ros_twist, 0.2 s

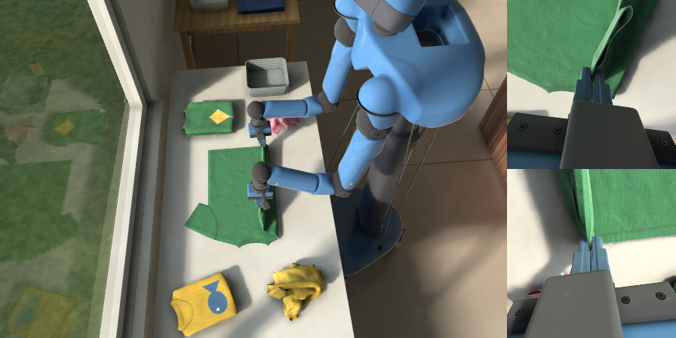R 419 -140 57, -9 0 -100, 100 0 -9, 4. L 454 205 112, 6 0 -100, -100 0 -6, 4. Base. Camera 454 1106 1676, 1 -56 -83, -100 6 -5

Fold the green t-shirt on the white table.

right_twist: {linear: {x: 0.044, y: -0.001, z: -0.019}, angular: {x: 0.04, y: 0.11, z: 0.00}}
right_gripper: {position: 0.006}
left_twist: {linear: {x: 0.134, y: 0.000, z: -0.071}, angular: {x: -0.01, y: 0.30, z: 0.00}}
left_gripper: {position: 0.005}
cmd_vel: {linear: {x: 0.000, y: 0.000}, angular: {z: 0.00}}
